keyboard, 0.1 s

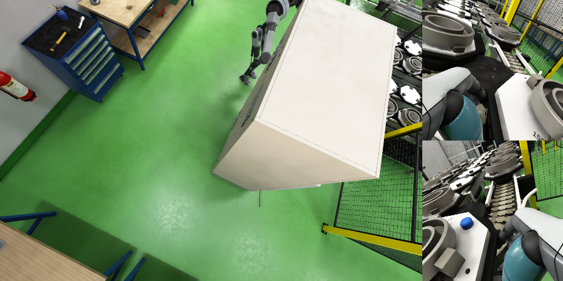R 1398 1690 1487, 35 64 68, 84 10 -53, 42, tips 5 17 151, 20 105 154, 8 54 91. L 1530 1689 1731, -36 63 -68, -91 -10 39, 43, tips 5 -16 151, 20 -105 154, 8 -54 89. Base. Camera 1769, 10 95 31, 99 -11 0

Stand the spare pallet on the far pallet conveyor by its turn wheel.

R> d11 s10 j1 L> d12 f1 s11 x1
